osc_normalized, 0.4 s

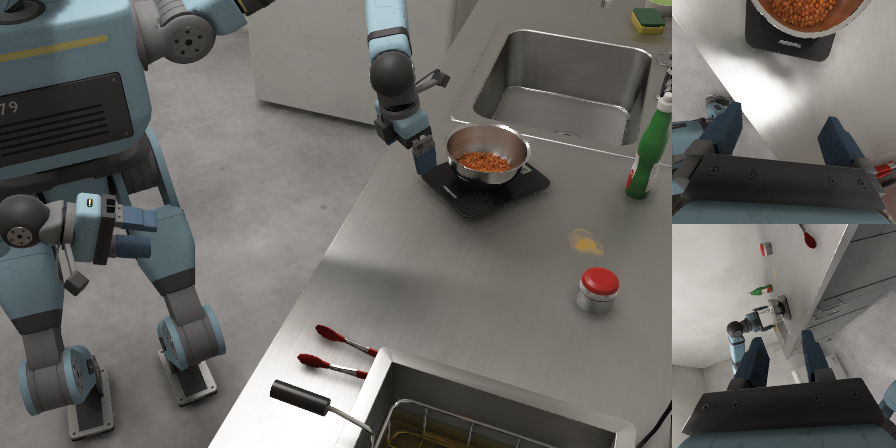R 531 100 205, 16 93 -34, -6 -34 -94, 42. L 445 593 163, -3 26 -97, 99 12 0, 94. Camera 1401 61 956, -69 28 -67, 38 92 -1

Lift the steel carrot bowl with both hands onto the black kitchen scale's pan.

[0.000, 0.000, 0.000, 0.000, 0.000, 0.000, 0.10, 0.005, -0.026, 0.048, 0.000, 0.000, 0.000, -1.00]
